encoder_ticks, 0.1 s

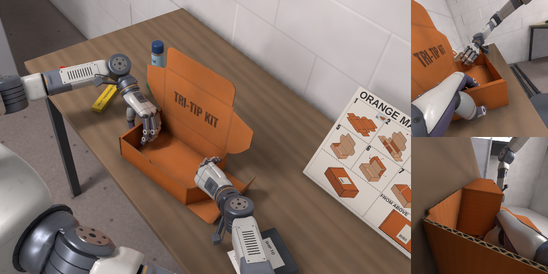R joints 46 70 -71 109 155 -12 -152, 554 -207 868, 84 23 -50, -15 97 19, 0, tips 9 42 122, 21 52 125, 5 54 124, -13 55 123, -28 50 109. L joints 62 25 -62 64 118 -82 -56, 536 47 862, -40 -25 -88, 0 96 -27, 26, tips 12 -25 125, 21 -66 126, 4 -66 125, -12 -67 121, -26 -72 110. Torso joints 644. Base. Camera -109 -531 1798, 60 33 -73, 54 -84 7
2567,2839,1244,3291,3811,1909,315,0,9,42,122,21,52,125,5,54,124,-13,55,123,-28,50,109,2748,2330,1338,2776,3386,1112,1407,26,12,-25,125,21,-66,126,4,-66,125,-12,-67,121,-26,-72,110,644,0,0,2048

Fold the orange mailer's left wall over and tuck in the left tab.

2493,2812,1309,3268,3829,1898,240,0,20,80,99,19,29,113,5,42,118,-12,47,119,-28,49,109,2746,2329,1345,2762,3395,1110,1407,11,15,-36,122,21,-66,126,4,-66,125,-12,-67,121,-26,-70,110,644,0,0,2048
